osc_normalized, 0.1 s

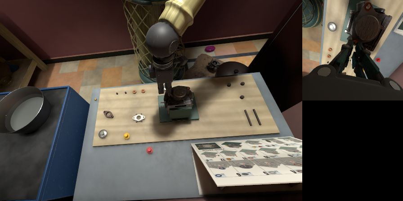R 572 -603 181, 0 0 -100, 73 -68 0, 9. Camera 785 -843 670, -39 29 -87, 74 67 -10

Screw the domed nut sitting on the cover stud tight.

[-0.014, 0.028, 0.000, -0.003, -0.003, -0.325, 0.86]
